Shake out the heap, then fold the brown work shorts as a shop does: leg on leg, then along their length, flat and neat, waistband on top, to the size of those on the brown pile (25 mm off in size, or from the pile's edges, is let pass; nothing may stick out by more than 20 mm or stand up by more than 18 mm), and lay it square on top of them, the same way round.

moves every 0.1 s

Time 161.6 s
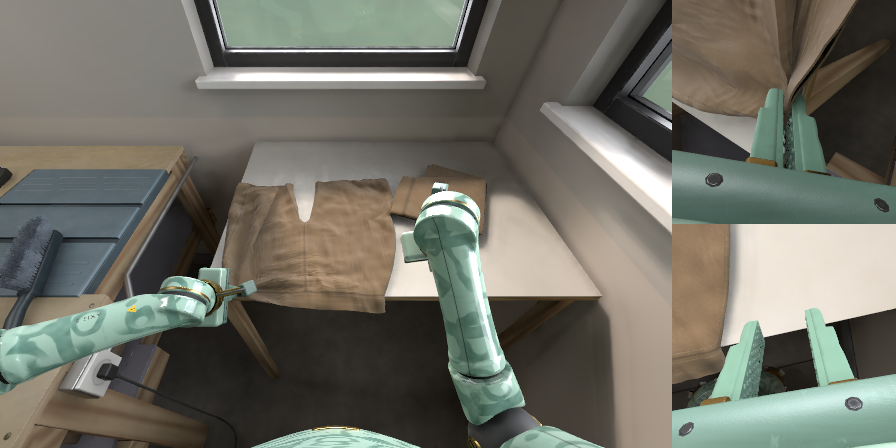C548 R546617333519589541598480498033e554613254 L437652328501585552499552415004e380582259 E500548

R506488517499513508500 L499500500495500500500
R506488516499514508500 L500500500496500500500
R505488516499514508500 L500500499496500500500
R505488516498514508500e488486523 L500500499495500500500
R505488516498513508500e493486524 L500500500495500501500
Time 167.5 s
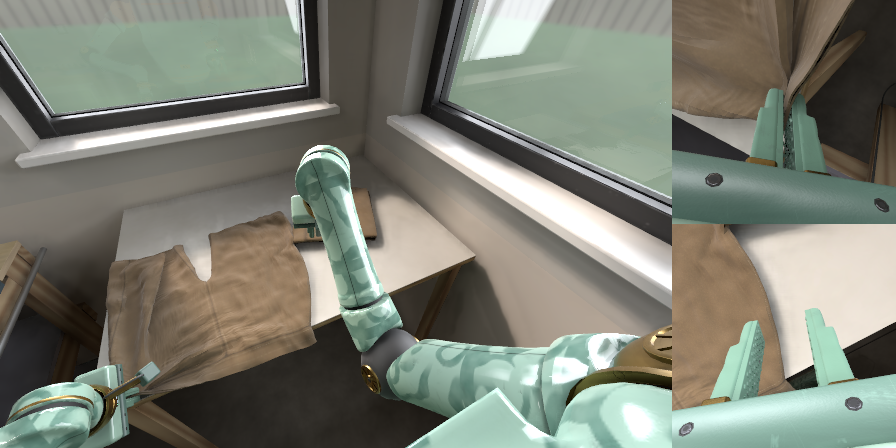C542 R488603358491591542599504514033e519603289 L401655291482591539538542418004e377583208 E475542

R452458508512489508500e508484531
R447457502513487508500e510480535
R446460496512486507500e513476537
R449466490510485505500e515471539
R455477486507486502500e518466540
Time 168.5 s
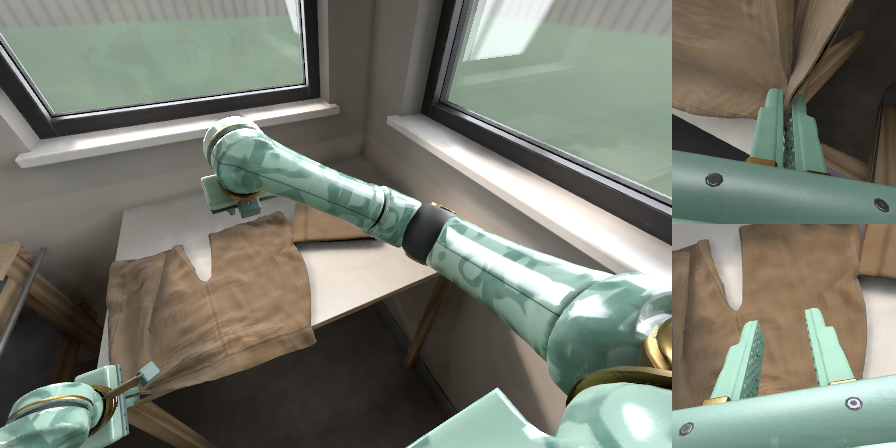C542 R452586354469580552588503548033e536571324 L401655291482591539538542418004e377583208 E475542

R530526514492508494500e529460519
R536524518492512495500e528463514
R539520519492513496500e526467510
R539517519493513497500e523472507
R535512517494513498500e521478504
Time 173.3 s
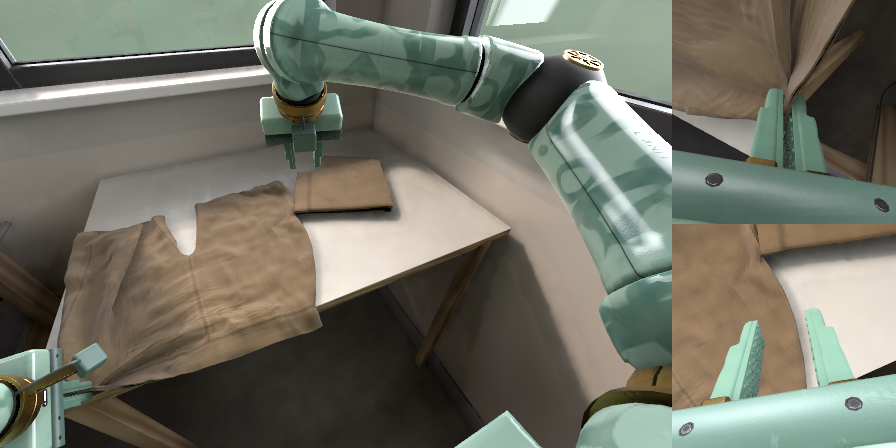C542 R483563358493591542599500517033e559526328 L406617282483591539538542418004e371569203 E475542

L504500502500502500500 B502499507
L505500502500502500500 B502499508
L505500502500502500500 B503499509
L505500503499502500500 B504499510
L506500503499502500500 B504499512
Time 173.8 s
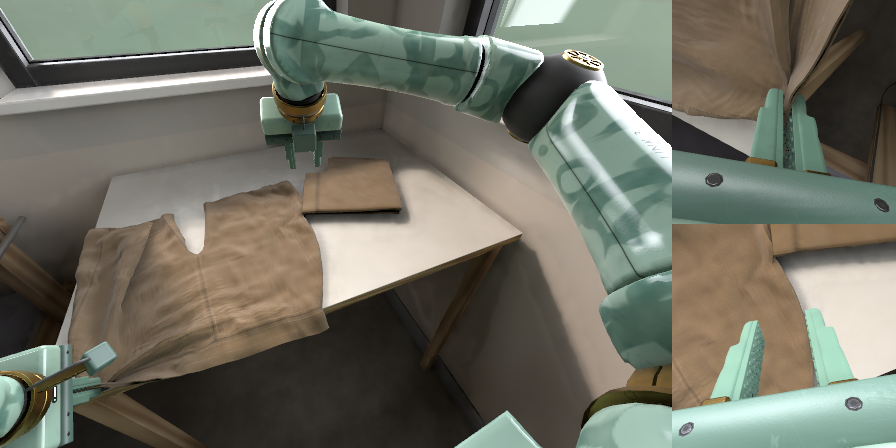C542 R483563358493591542599500517033e559526328 L409617284484591539534542416004e371570205 E475542

L507500504500502500500 B504499513
L508500503500503500500 B504499514
L508500504500503500500 B505499514
L509501504500503500500 B506499515
L509501504499503500500 B506499517
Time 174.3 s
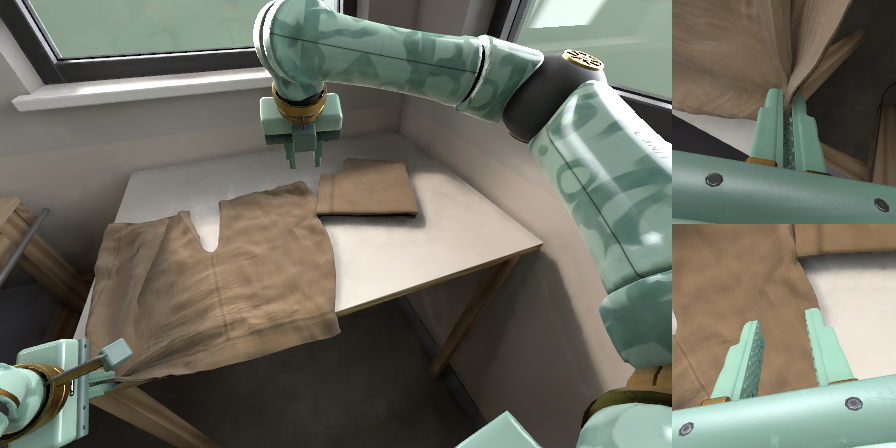C542 R483563358493591542599500517033e559526328 L413617286486590540530543415004e372572209 E475542

L510500505499503500500 B506499518
L511500505500504500500 B506498519
L511500504500504500500 B507498520
L512500505500504500500 B507498521
L512500505500504500500 B507499521
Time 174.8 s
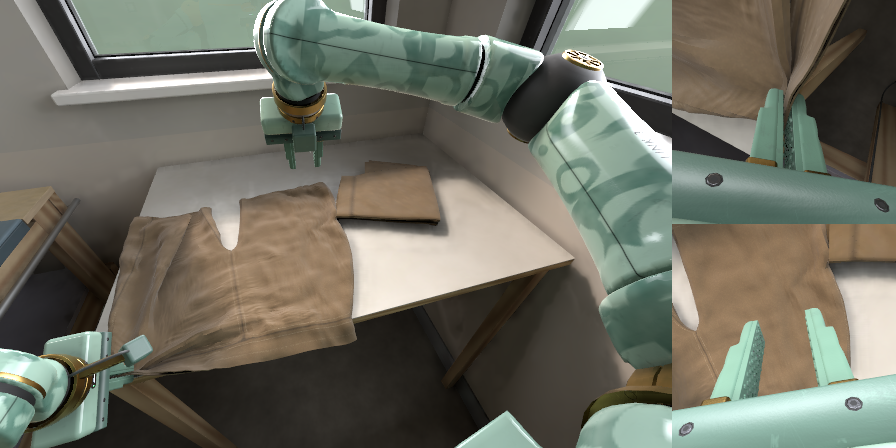C542 R483563358493591542599500517033e560526327 L419617289489591541524543413004e374574214 E475542

L512500504500504500500 B507498522
L513500504499504500500 B508498522
L514500505499505500500 B508498523
L514500505499505500500 B508498524
L514500504500505499500 B508498525
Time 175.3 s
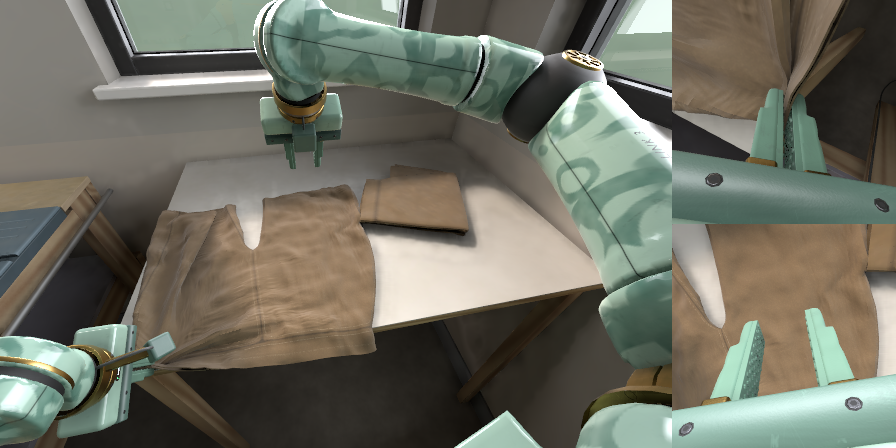C542 R483563358493591542599500517033e560526327 L426617291492591541517542411004e377576220 E475542

L515500504500505500500 B508498525
L515501504500505500500 B508498525
L515500504500504500500 B509498525
L515500503500505500500 B509498525
L515500503499505500500 B509498526
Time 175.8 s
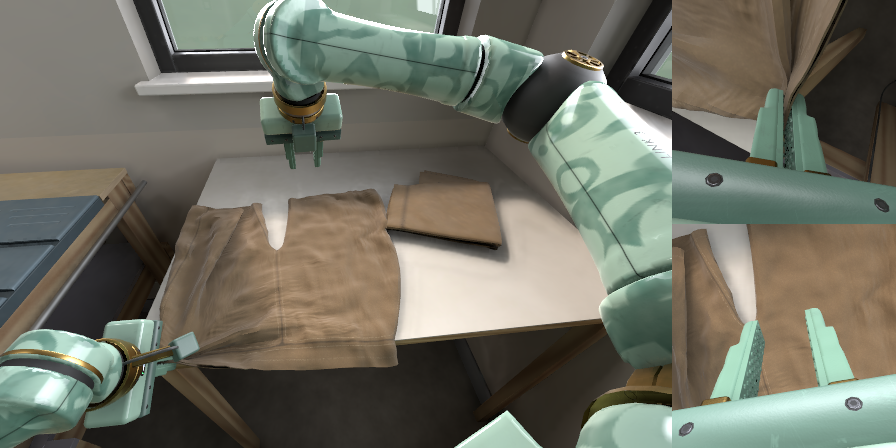C542 R483563358493591542599500517033e560526327 L434617294496591542509543410004e380578225 E475542

L516500503499505500500 B509498526
L515501503500505500500 B509498526
L516501502500505500500 B508498526
L516500502500505500500 B508498526
L516500501499505500500 B509498526
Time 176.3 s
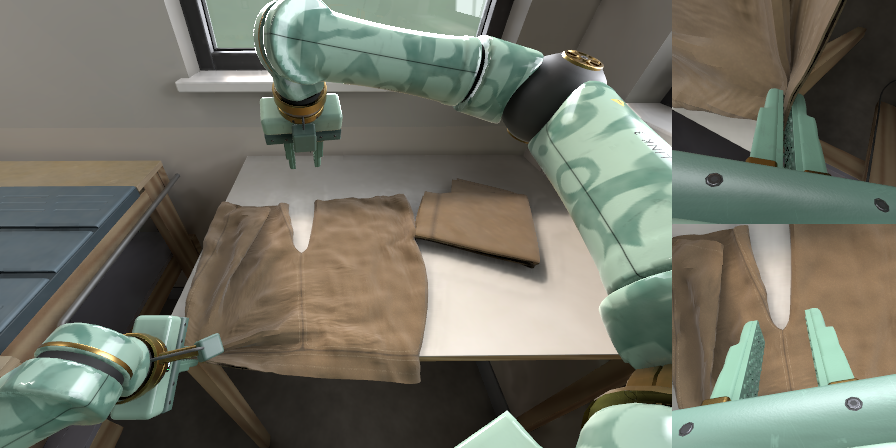C542 R483563358493591542599500517033e560526327 L442617295500590543501543410004e383580231 E475542

L515500501499505500500 B509498525
L515501502500505500500 B509498525
L515500501500504500500 B508498525
L515500500500504500500 B508498524
L514501500499505500500 B508498524
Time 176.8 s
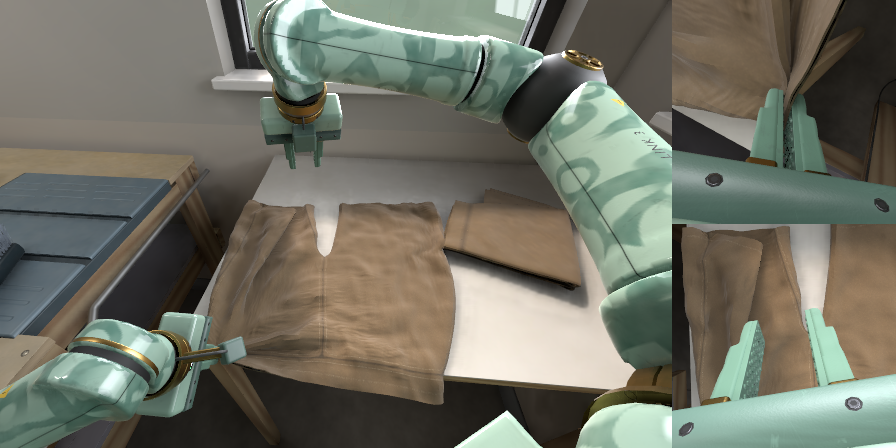C542 R483563358493591542599500517033e560526327 L451617296504590542493543410004e387582236 E475542

L514501500499505500500 B508498523
L514500500500504500500 B508498523
L514500500500504501500 B507499522
L513501500500504500500 B507499522
L512501499499504500500 B507498521
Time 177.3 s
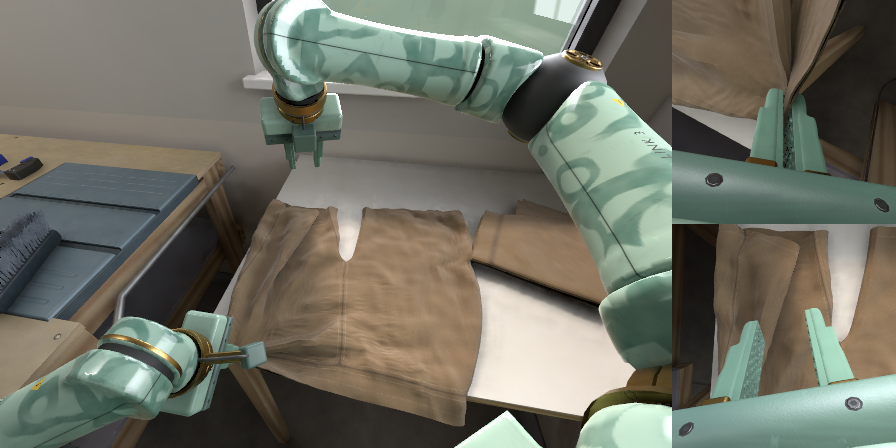C542 R483563358493591542599500517033e560526328 L458617296507590542486543411004e391583240 E475542

L512501498499504500500 B507498520
L512501499500503500500 B506498518
L511500498500503500500 B506499518
L511500498500503500500 B506499517
L510501499499503500500 B506499516
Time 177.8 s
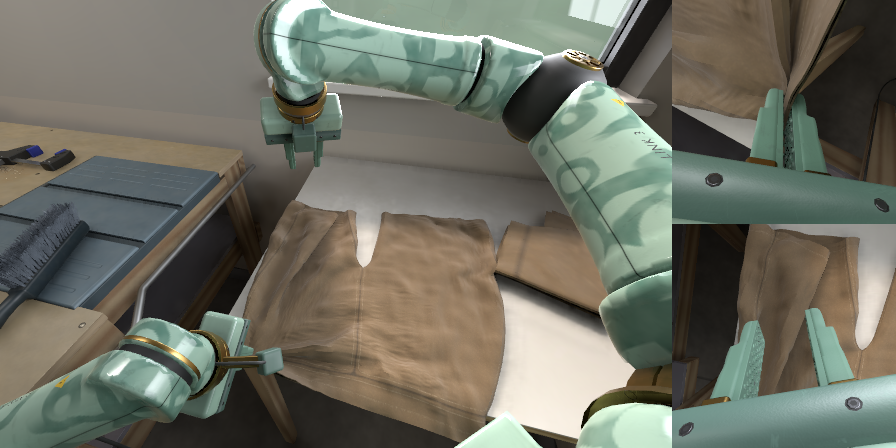C542 R483563358493591542599500517033e559526328 L464617296510590542481543412004e394584243 E475542

L509501499499503500500 B505498515
L508500499500503501500 B504499514
L507501499500503501500 B504499513
L506501498 B504499512
L506501498499502500500 B504499511
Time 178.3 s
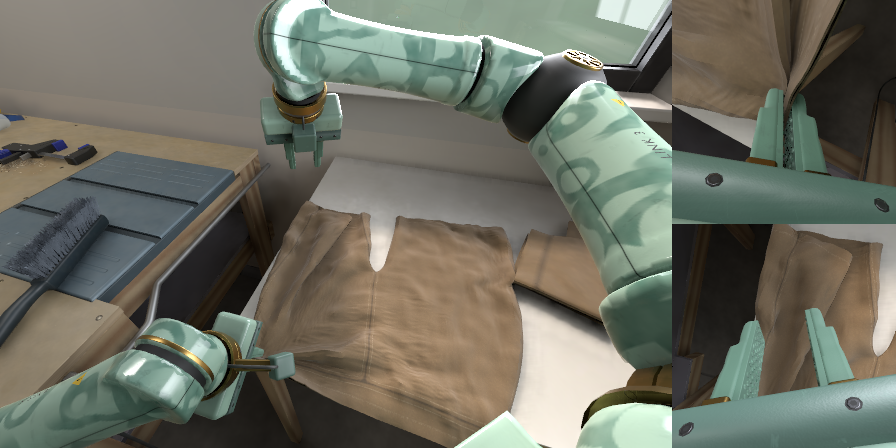C542 R483563358493591542599500517033e559526328 L468617295511590541476543413004e396584245 E475542

L506501499 B503499509
L504501499500501500500 B503499508
L504501499500501500500 B502500507
L503501499 B502500505
L502501499499501500500 B501500504
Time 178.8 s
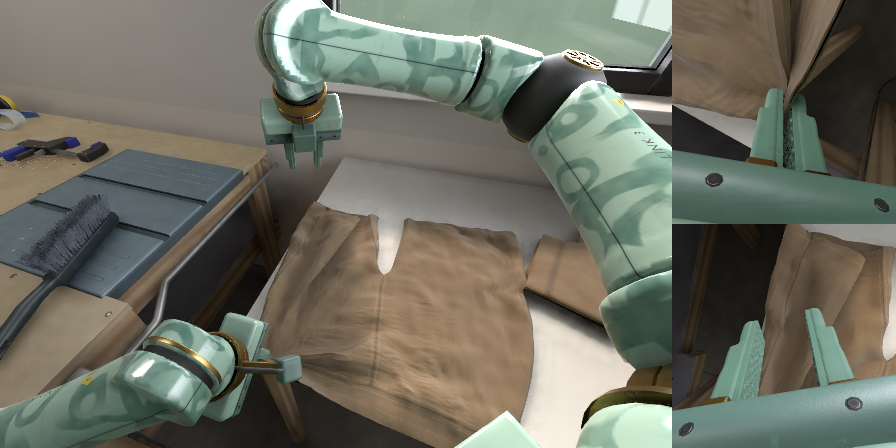C542 R483563358493591542599500517033e559526328 L471617295513590541474543413004e398585246 E475542

B501499503
hold
hold
hold
hold
R503512510500502500503 L500500500
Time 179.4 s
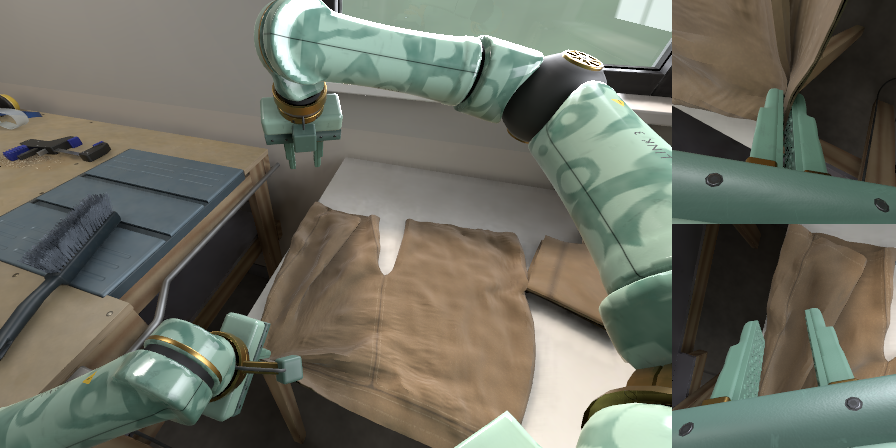C542 R483563358493591542599500517033e559526328 L471617295513590541474543413004e398585246 E475542

R506525521500504500500
R508532526500505500500 L500500500
R508532526500505500500
R507531524501505500500
R507531525501505500503
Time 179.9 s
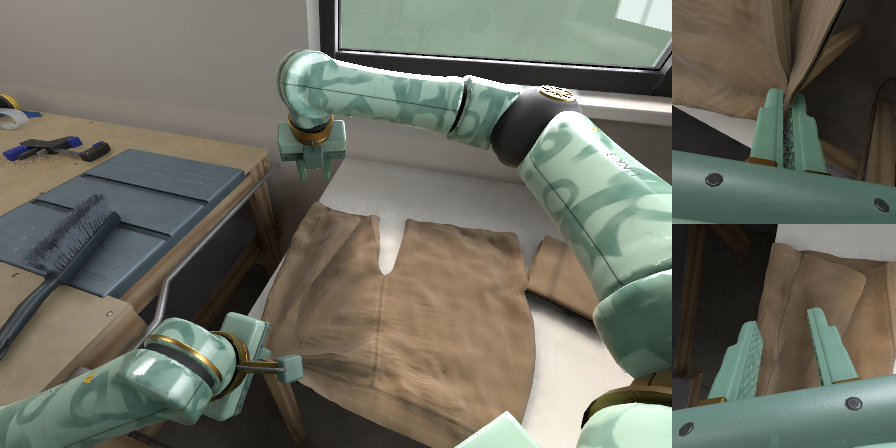C542 R487578370497591542600500508036e559536330 L471617295513591540474542413004e398585246 E475542

R507531525501504500500
R507531525500504500500
R507531525500505500500
R507528523501505500500
R504518514
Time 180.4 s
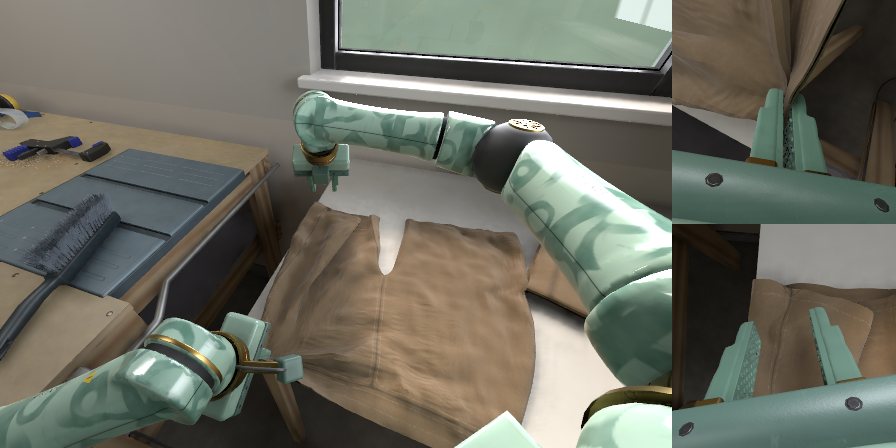C542 R490594384501591542600499499039e556545330 L471617295513591540474542413004e398585246 E475542

R501506505
hold
hold
hold
hold
R500508501497504501504
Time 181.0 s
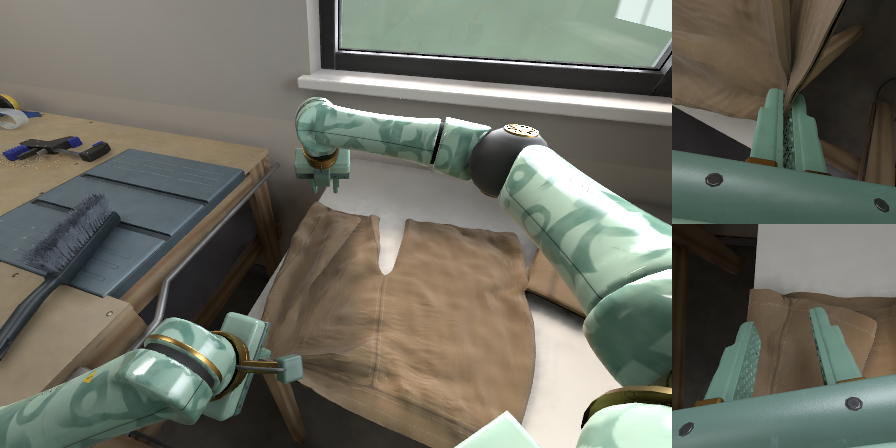C542 R491596385501591543600499499039e556547330 L471617295513591540474542413004e398585246 E475542

R499518502493509501507
R498523503492511501500
R497522502492510502500
R498521502492510502500
R499520502493510501500
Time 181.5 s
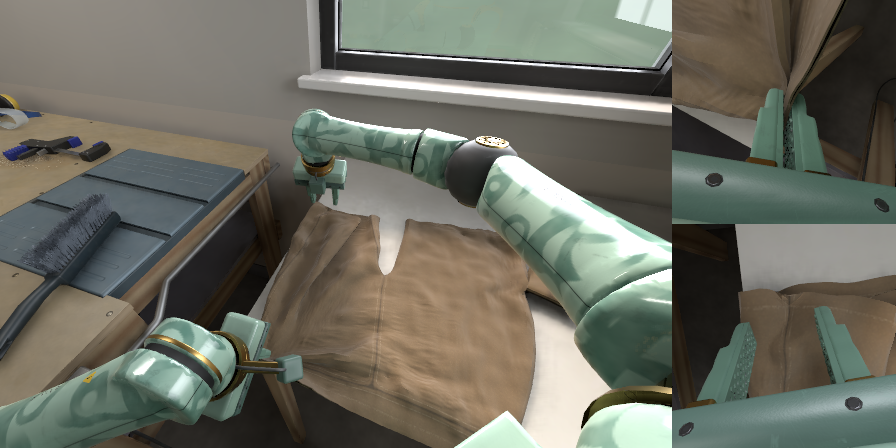C542 R490607387505596529598501482046e547551329 L471617295513591540474542413004e398585246 E475542

R499512502496506500500
R499504500499502500503
hold
hold
hold
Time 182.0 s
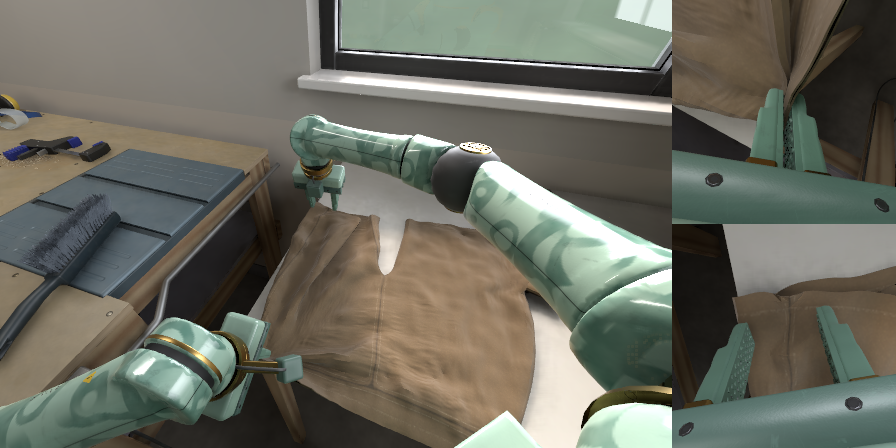C542 R489610387506597525597500476049e544552328 L471617295513591540474542413004e398585246 E475542

hold
R501506499
R502513498
R503516498
R502514498
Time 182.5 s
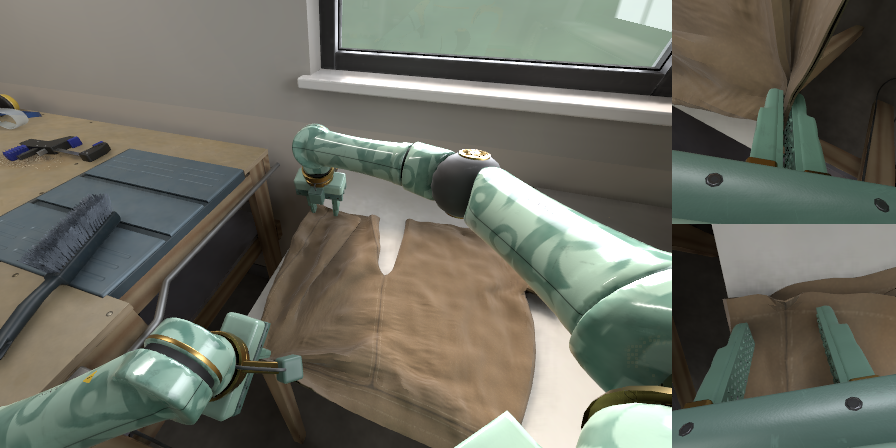C542 R490615386506597525597500476049e544554328 L471617295513591540474542413004e398585246 E475542

R501509498500500500497
hold
hold
R499501500500500500495
hold
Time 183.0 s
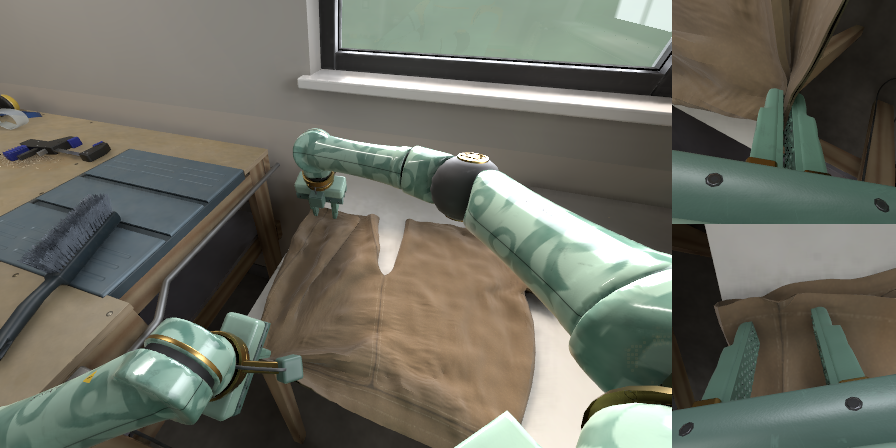C542 R490616386506596525597500476041e544555328 L471617295513591540474542413004e398585246 E475542

hold
hold
R500500499500500501492
hold
R499501500
hold
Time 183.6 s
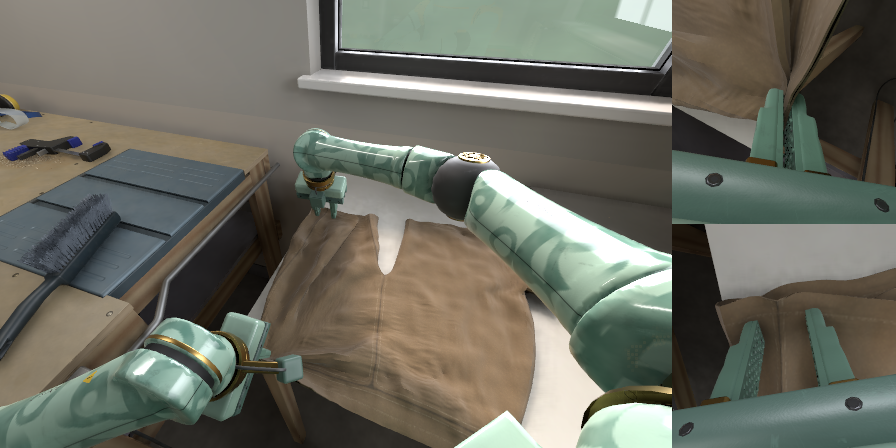C542 R490616386506597525597500477033e544555328 L471617295513591540474542413004e398585246 E475542

R499501499500500500493
hold
hold
hold
R499501500500500501493
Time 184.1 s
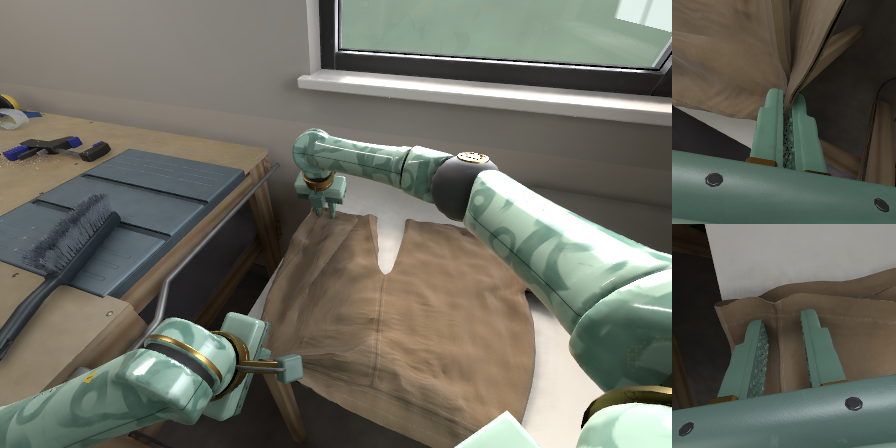C542 R490616386507596526597500477019e544555328 L471617295513591540474542413004e398585246 E475542

hold
hold
hold
R500501500499500500493
hold
hold
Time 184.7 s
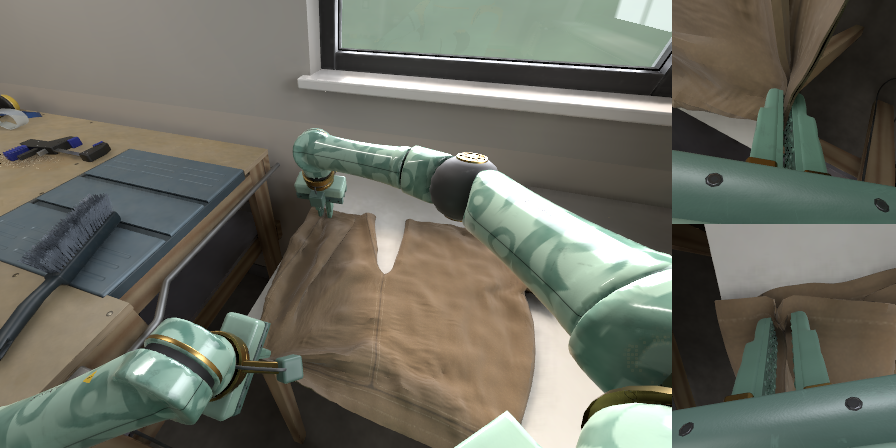C542 R490616386507597525597499477013e544555328 L471617295513591540474542413004e398585246 E475542

hold
R499501500501500501495
hold
hold
hold
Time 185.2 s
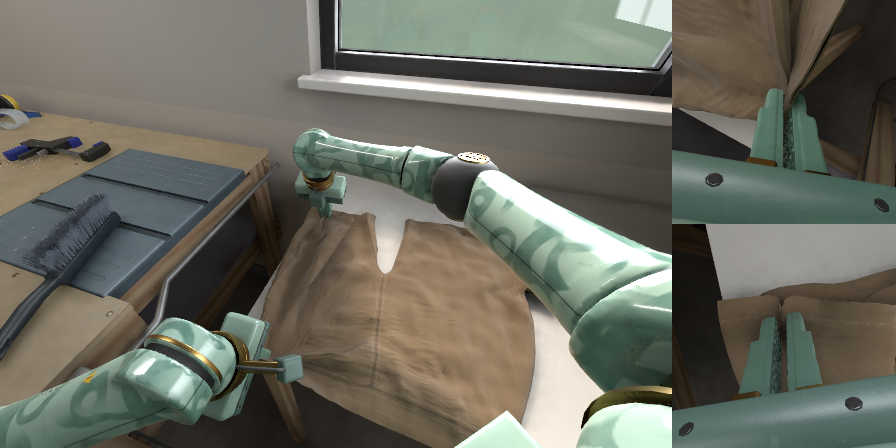C542 R490616386506597525597500477006e544556328 L471617295513591540474542413004e398585246 E475542

R500501500500501500495
hold
R500500499
hold
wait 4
R498492503501498500500 L501497499500501500500
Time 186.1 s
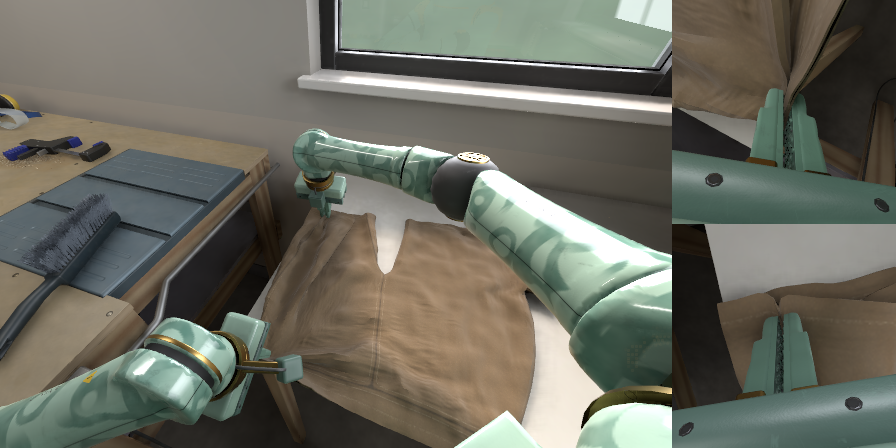C542 R490616386506596526597500476003e544555328 L471617295513591540474542413004e398585246 E475542

R496484507502496500500 L501493499
R495479509503496500500 L502491499500501501500
R496479508504496499500 L502491499500501501500
R496478509505496499500 L503491499500502500500
R496479509504496499500 L502491499
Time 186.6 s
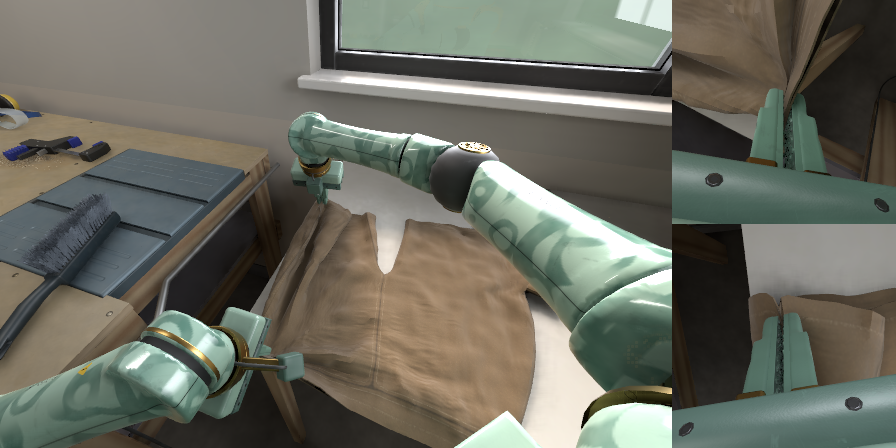C542 R488607390505595531599500483003e543551328 L472613294513591540472543414004e398582249 E475542

R497485507502497500500
R499490506
R500493506
R499494506
R499494506
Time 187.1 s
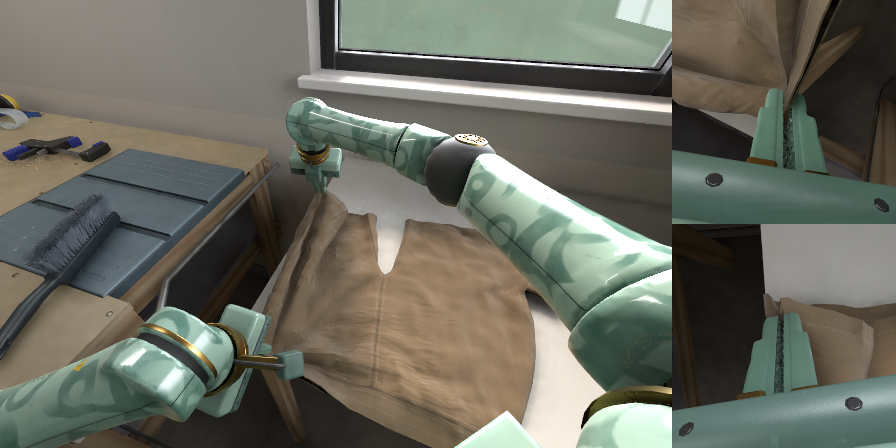C542 R487602394504594533599500486003e540549328 L472611294514590540471543414004e398581249 E475542

R500494506
R500495504
hold
hold
hold
hold
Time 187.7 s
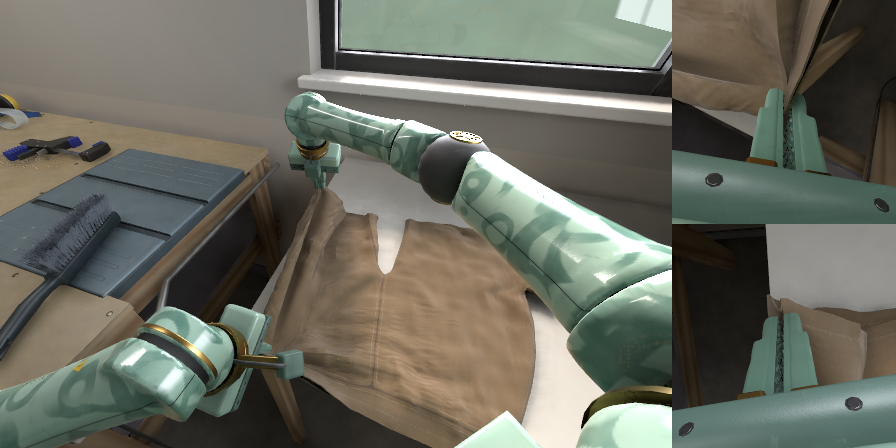C542 R487600395504594533599500486003e538548328 L472611294514590541472543414004e398581249 E475542

R501498502 L501498498503501499500
R501497504 L501497498507501498500
R501496504502501500500 L500497498509500497500
R501496504 L500497497509500497500
R502496504 L501496497509501497500
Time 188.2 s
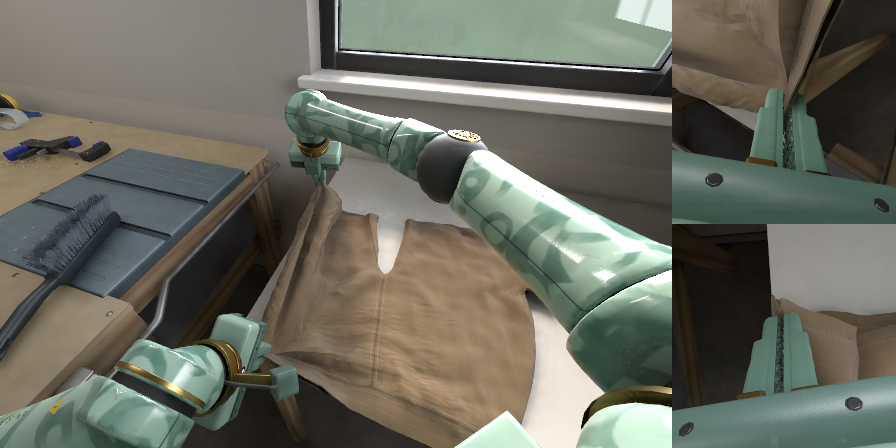C542 R487599397505594534599501485003e537548328 L472610294517583552473555421004e396585244 E475542

R501496504501500499500 L501496497509501497500
R501496504 L501497497509501497500
R501496504 L501497497509501497500
hold
L500499497
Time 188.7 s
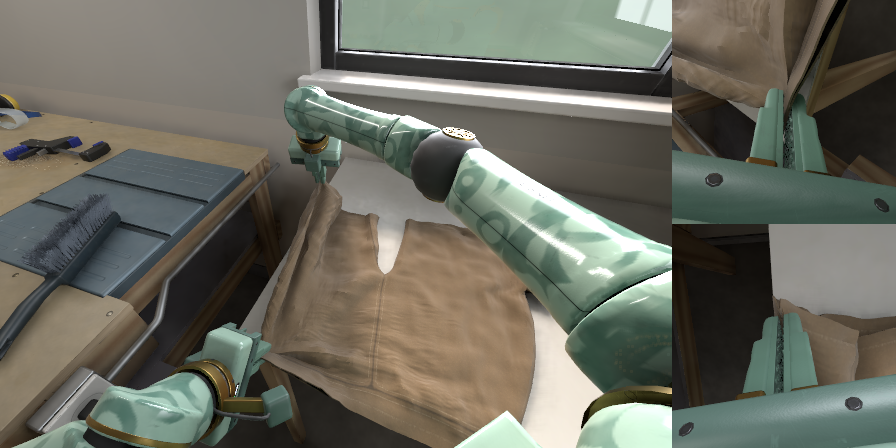C542 R487598398505594534599500485003e535547328 L472609294521575563475566429004e394589238 E475542

R501499502 L500499497500500500500
hold
hold
hold
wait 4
R502499504505499499500
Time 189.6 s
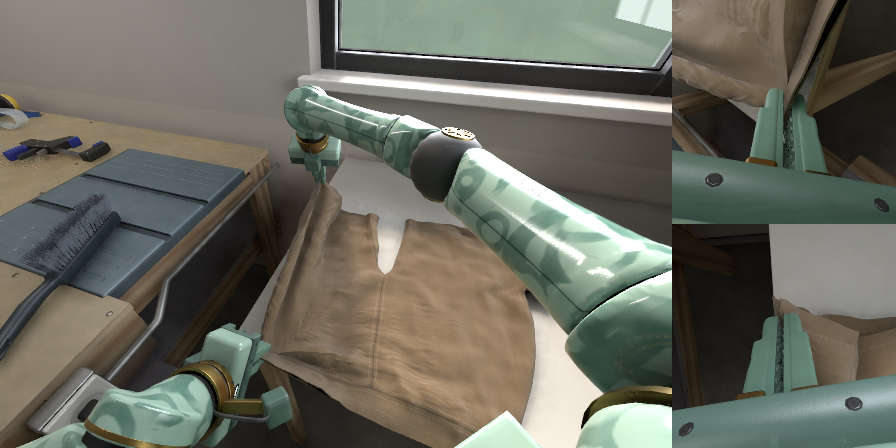C542 R487597398505594534599500485003e535547327 L472608294521574564476567430004e394589238 E475542

R502499507509498499500
R503498509511498499500 L500501497499500499500
R503498509511498499500
hold
R502499504 L500500496499501500500
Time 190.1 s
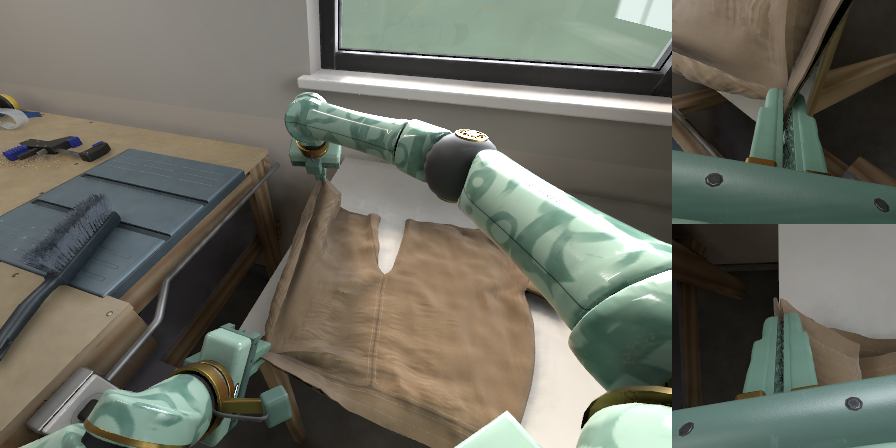C542 R487597401505589546599500488003e540548328 L472609295521574564477567430004e394589237 E475542

hold
hold
hold
R503499506
R504499509503500499500 L500501495498501500500
R504499511
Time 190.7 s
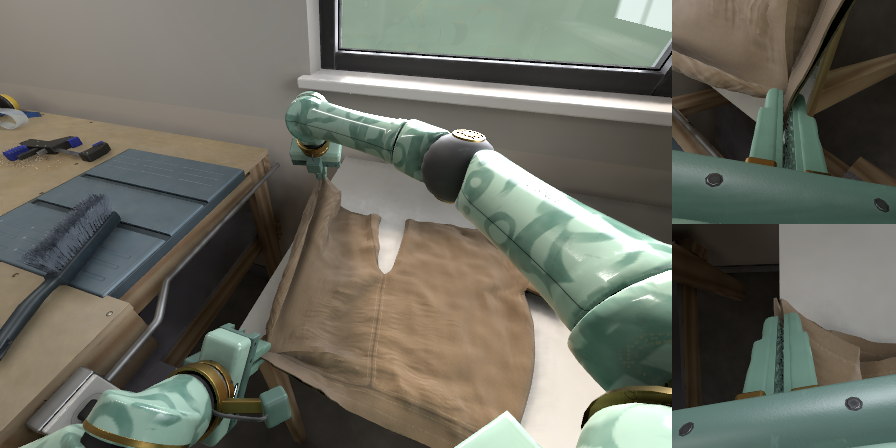C542 R487597402505588547599500489003e539548328 L472609295521574564477567430004e394589237 E475542

R505499511 L500500494
R503500507
R501500502
hold
L500500499
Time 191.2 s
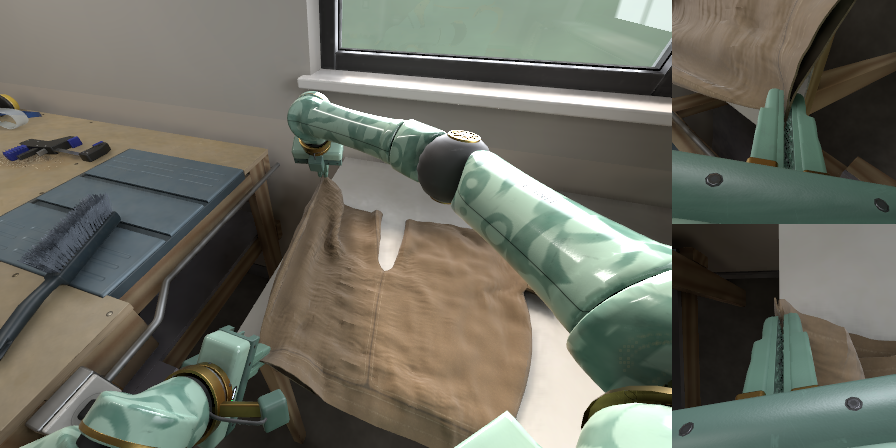C542 R488597405506588548599500489003e538548328 L472609293522575563476566429003e394589237 E475542

hold
hold
hold
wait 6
R501492498 L501496498499505505500
R502485496500499500500 L502493498498511509500
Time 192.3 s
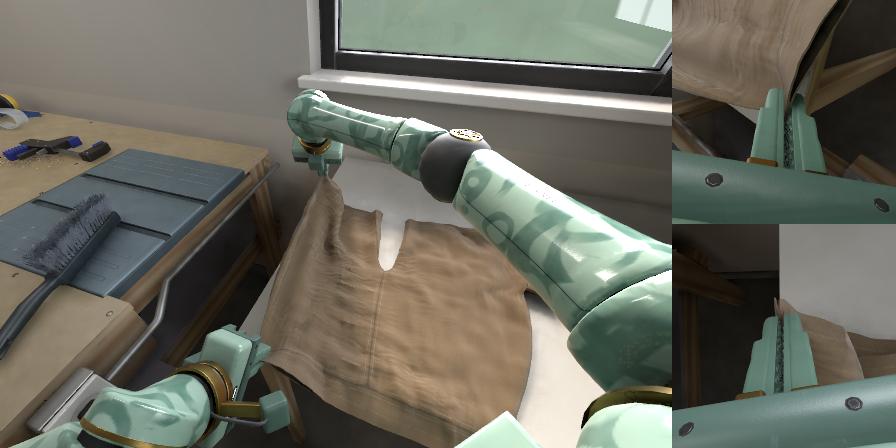C542 R489595405506587548599500489003e538547328 L472608293522576561470565430003e394588238 E475542

R503481495e511488502 L503491499498513511500
R503482494500499500500 L503492499499513512500
R503481494500499500500 L503491499499513512500
R503481494499498501500 L502491499498514511500
R503481494 L503491500498514511500
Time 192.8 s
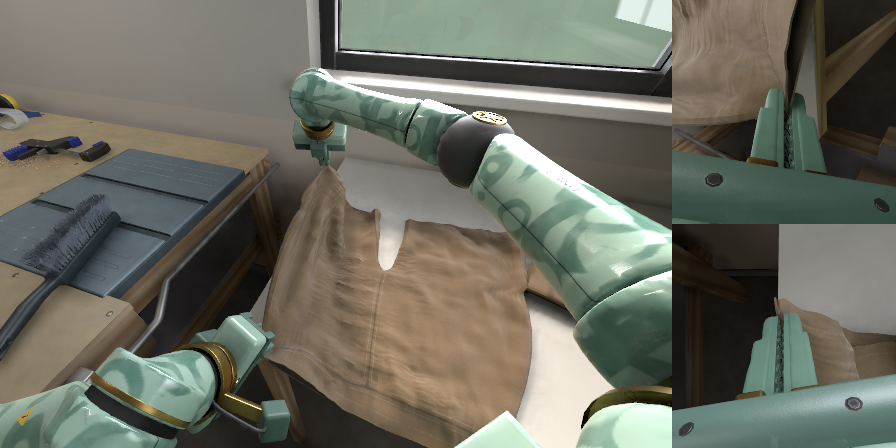C542 R490586402504588547600500491003e543542329 L474604293520581554442555440003e394579247 E475542

R503482494500499500500 L502491499499513511500
R502481494500499500500 L502491499499513512500
R503482494499498500500 L502491499499513511500
R505484495 L504492500499514510500
R507486496500499500500 L505493499499515510500e505490510
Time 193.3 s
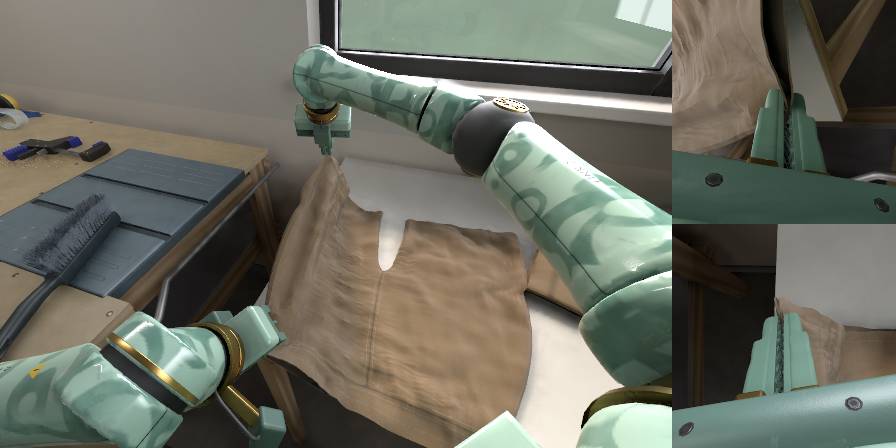C542 R492577399503588547600500494003e548538330 L476599293517586549419540457003e396570255 E475542

R508487496500499500500 L505494499499516510500
R508488496500499500500 L505494498499516509500
R508488497500499500500 L505493498500516509500
R508488497500498500500 L505493499500516509500
R509487497 L505494499499516509500
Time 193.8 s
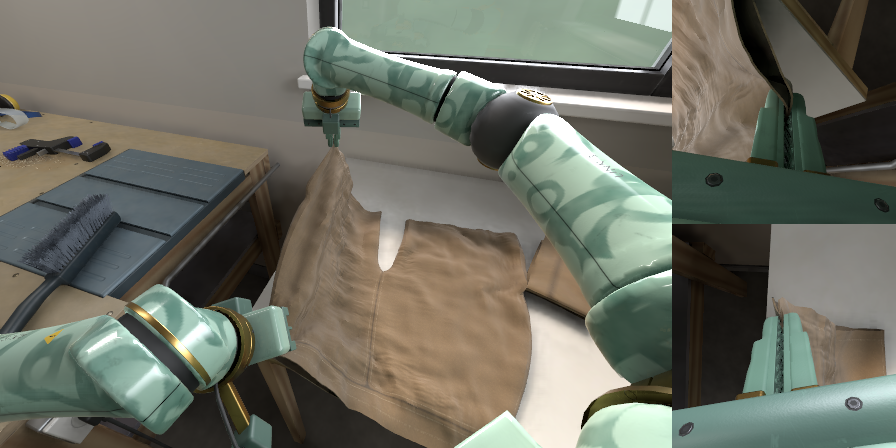C542 R496571398502588547600500496003e553536330 L478597293516588544405526483003e398565259 E475542

R509488497 L505494499499516509500
R508488497500499500500 L505493498500516509500
R508488497 L505493498500516509500
R509487497501499500500 L505494499499515509500
R508488496 L505494499499514509500e508493508
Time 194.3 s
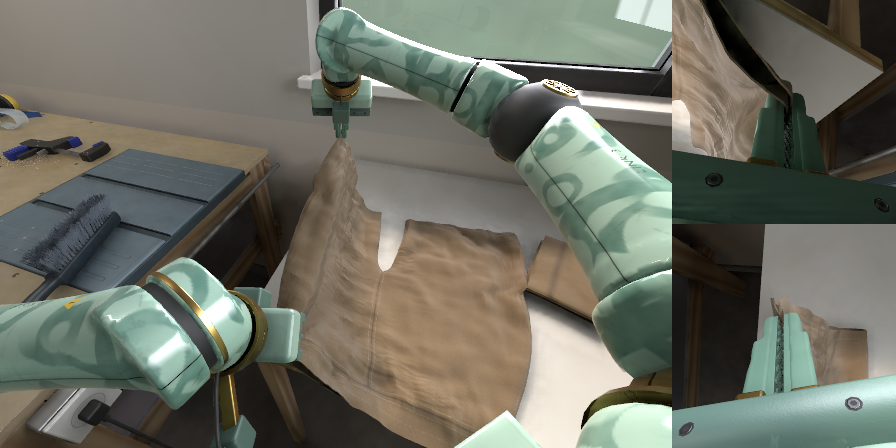C542 R501565396501588547600500498003e558533329 L481593293513591539401510511003e402559264 E475542

R506493498500499500500 L503496499500509506500e505497505
R502497499 L501498499500504502500
hold
hold
hold
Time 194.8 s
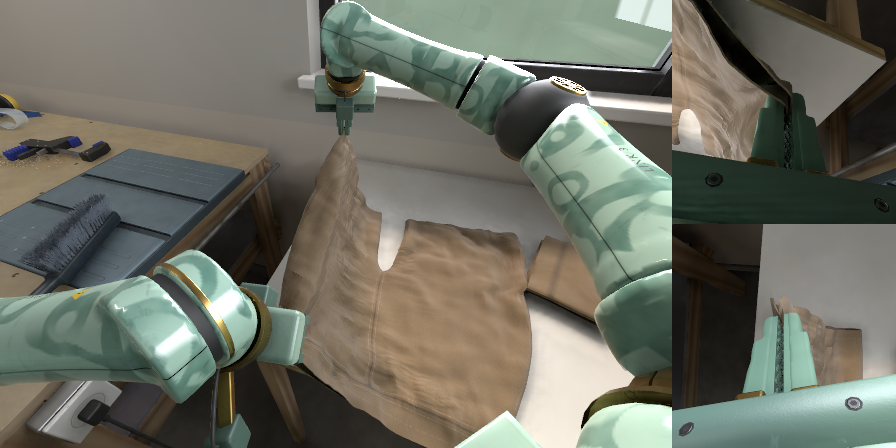C542 R502564396501588547600500498003e559533329 L481593292513591539402507517003e403558265 E475542

hold
hold
hold
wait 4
B497497500
B492493500
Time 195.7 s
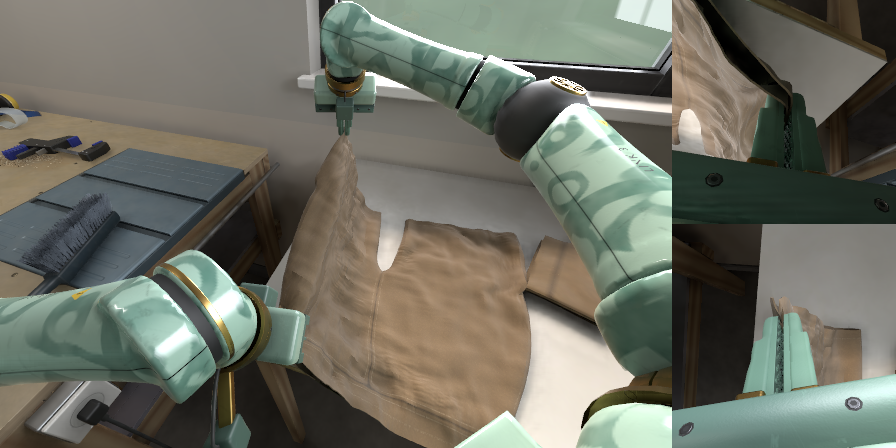C542 R502564396501588547600500498003e560533329 L482593292513591538402507516003e403558265 E475542

B485487500
B479481500
B474476500
B470472500
B466469499
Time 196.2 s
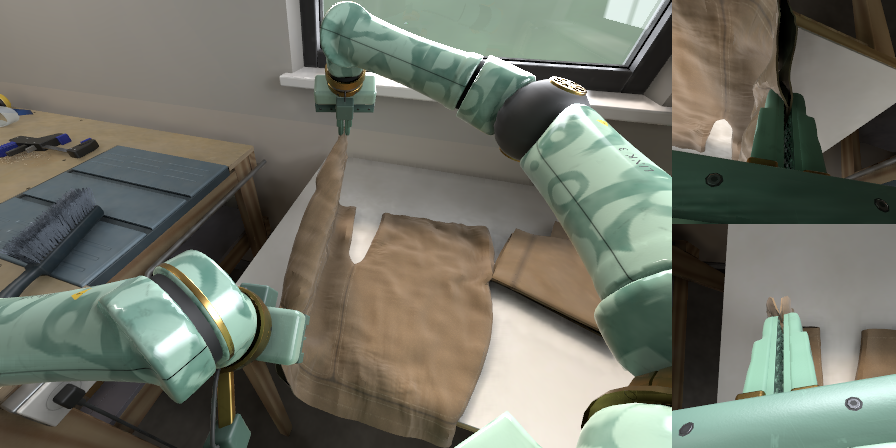C542 R502564396501588547600500498003e557533330 L481593292513591539402507516003e401558266 E475542

B463467499
B462466499
B462466500
B463467500
B466469500
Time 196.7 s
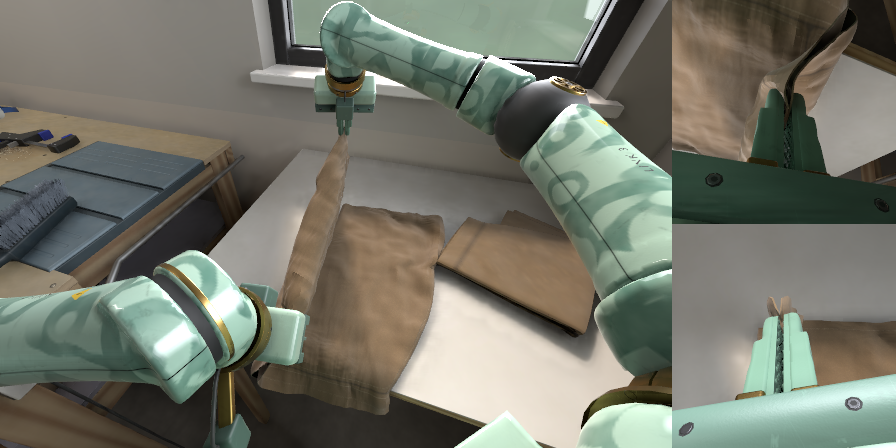C542 R502564396500588547600500498003e557533330 L481593292513591539402507516003e401558266 E475542

B469471500
B473475500
B478480499
B484486499
B490492500
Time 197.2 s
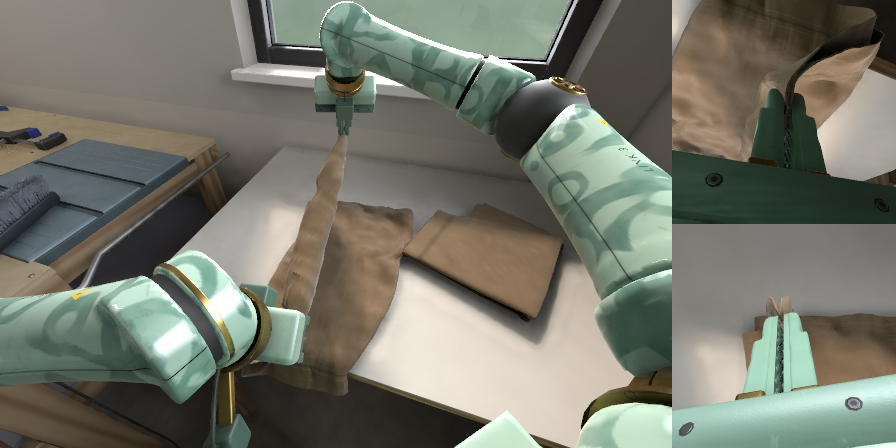C542 R501564396500588547600501499003e558533330 L481593292512591539402506516003e402558265 E475542

hold
hold
hold
hold
hold
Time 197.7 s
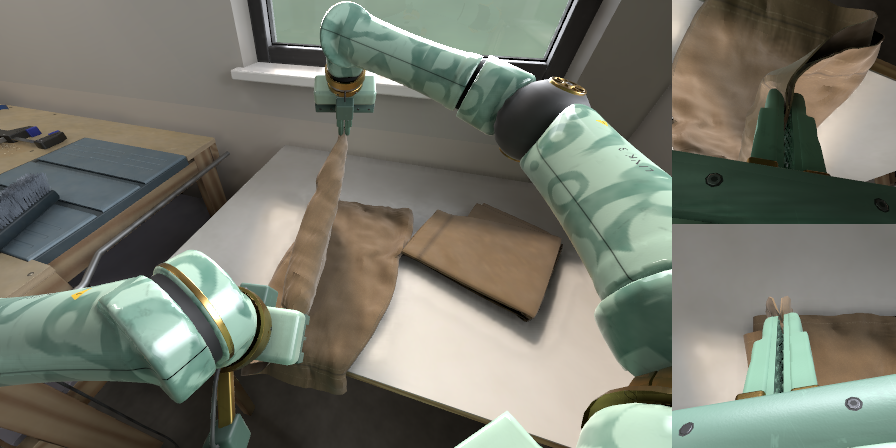C542 R502564396501588547600500498003e559533329 L481593292513591539402507516003e403558265 E475542

hold
hold
hold
hold
E501503
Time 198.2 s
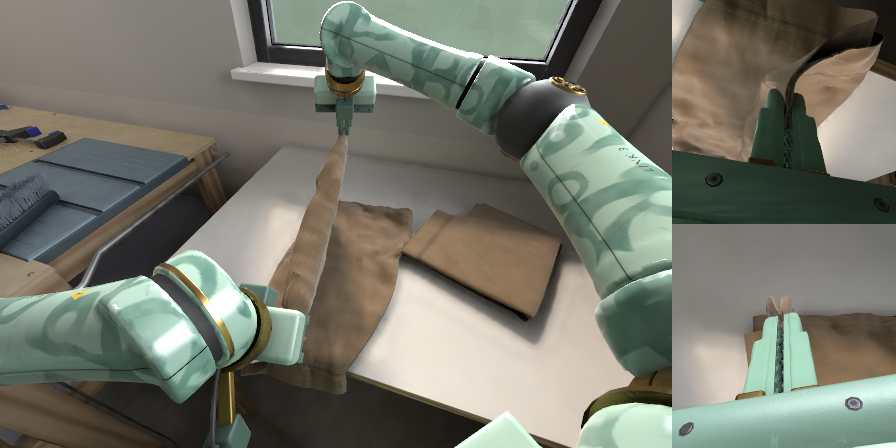C542 R502564396500588547600500498003e559533329 L481593292513591539402507516003e403558265 E475542

E506516
E512531
E514535
hold
hold
